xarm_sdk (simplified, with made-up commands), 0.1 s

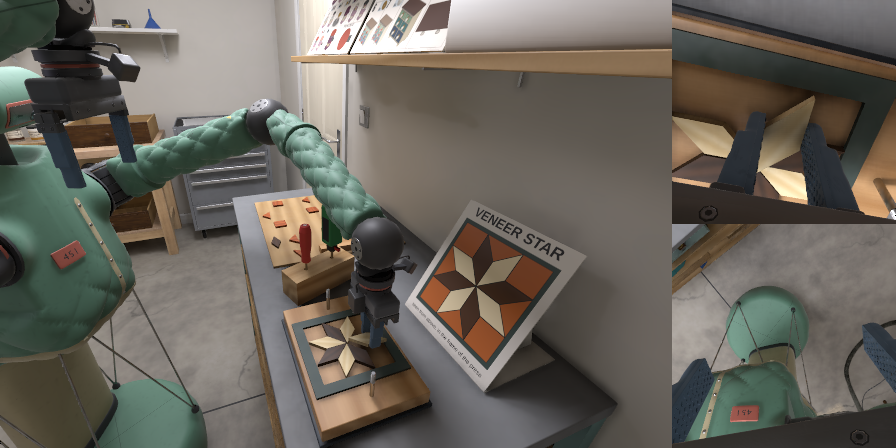R 429 -206 410, 0 0 -100, 0 -100 0, 110. L 843 -194 68, 0 0 -100, 37 -93 0, 28. Camera 783 -667 553, -2 89 -45, 100 2 0
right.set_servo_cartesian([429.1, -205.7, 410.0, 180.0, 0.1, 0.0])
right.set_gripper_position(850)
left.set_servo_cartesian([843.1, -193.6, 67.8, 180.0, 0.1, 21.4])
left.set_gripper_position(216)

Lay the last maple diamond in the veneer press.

right.set_servo_cartesian([429.0, -205.2, 410.2, 179.9, 0.1, 0.0])
left.set_servo_cartesian([843.2, -192.7, 68.3, 180.0, 0.1, 21.5])
left.set_gripper_position(8)
